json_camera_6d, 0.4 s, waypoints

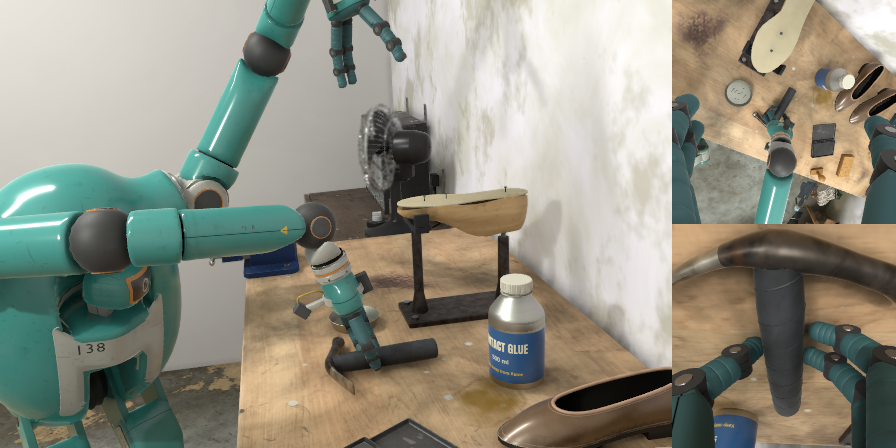R 56 210 1038, 39 89 24, -14 -21 97, 31, tips 0 -24 146, 12 27 146, -12 22 147. L 58 -263 1072, 37 92 15, 54 -8 -84, 126, tips 0 75 145, 12 -74 147, -12 -74 147. Camera 1396, -8 -96 -28
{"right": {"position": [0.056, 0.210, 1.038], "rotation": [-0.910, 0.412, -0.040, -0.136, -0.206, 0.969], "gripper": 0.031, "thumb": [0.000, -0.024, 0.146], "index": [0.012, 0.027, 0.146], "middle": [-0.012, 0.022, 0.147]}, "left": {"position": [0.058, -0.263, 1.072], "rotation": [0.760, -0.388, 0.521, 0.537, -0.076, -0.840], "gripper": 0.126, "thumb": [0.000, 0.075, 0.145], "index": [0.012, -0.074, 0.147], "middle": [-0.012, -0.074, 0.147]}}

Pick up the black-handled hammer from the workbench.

{"right": {"position": [0.055, 0.204, 1.033], "rotation": [-0.898, 0.433, -0.070, -0.158, -0.169, 0.973], "gripper": 0.010, "thumb": [0.000, 0.004, 0.133], "index": [0.012, 0.007, 0.140], "middle": [-0.012, -0.005, 0.137]}, "left": {"position": [0.059, -0.262, 1.071], "rotation": [0.741, -0.393, 0.545, 0.561, -0.083, -0.823], "gripper": 0.126, "thumb": [0.000, 0.075, 0.145], "index": [0.012, -0.074, 0.147], "middle": [-0.012, -0.074, 0.147]}}
